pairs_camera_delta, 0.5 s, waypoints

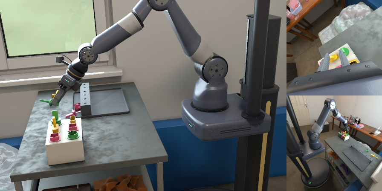R -338 20 1306, -58 80 18, 5 -18 98, 33. Base. Camera 683, -4 -93 -36

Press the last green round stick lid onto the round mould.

position x=-49 y=-12 z=+92 rotation rx=-24.5 ry=+35.7 rz=+10.8 | base forward=+0 left=+0 turn_left=+0.0
